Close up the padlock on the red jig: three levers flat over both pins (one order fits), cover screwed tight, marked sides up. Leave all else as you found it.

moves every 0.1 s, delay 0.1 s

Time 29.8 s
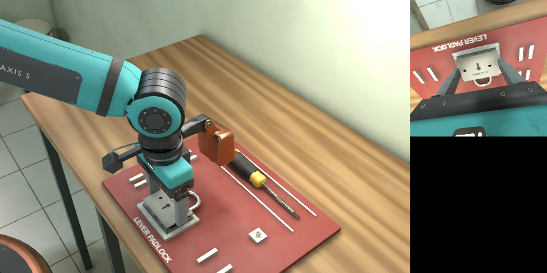C540 R481652379500600500441500581083

R499504500
R499503500
hold
hold
hold
R499499500500499500510
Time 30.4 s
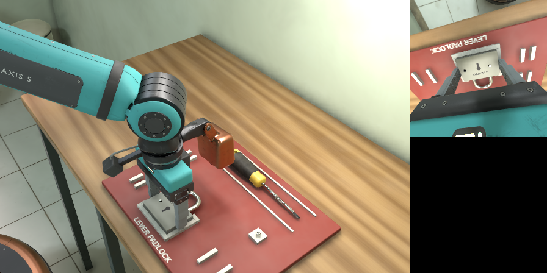C540 R481654379500600500441500581083

R499499500500499500509
hold
hold
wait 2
R499493500
R501486499
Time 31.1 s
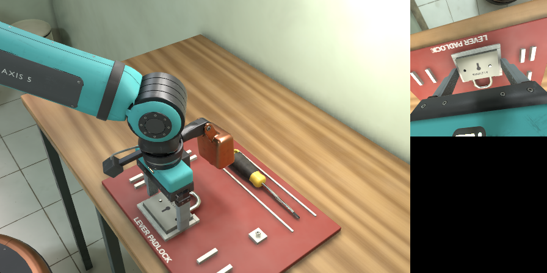C540 R481654379500600500440500580092

R511478496500497500500
R524475491500493500500
R544479485500486500500
R559487480500480500460
R567494477500475500460
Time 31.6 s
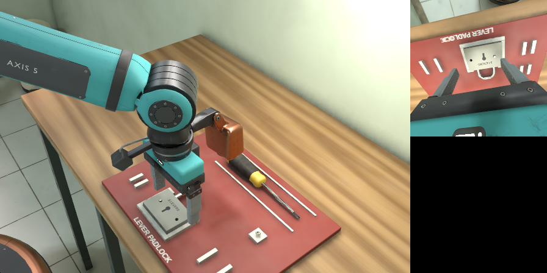C540 R490647376500600500433500574092

R569498476500474500460
R563499478500475499460
R556501481500479499469
R545505484500484499500
R534510488500488499500
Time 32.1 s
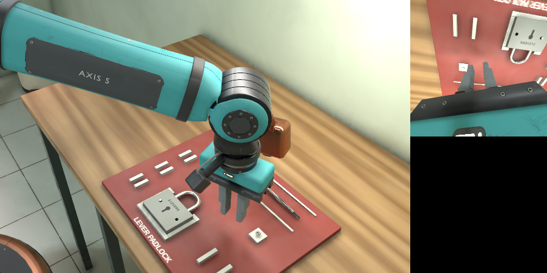C540 R515646368500600501413500550020

R521513493
R510513497
R503509499
hold
hold
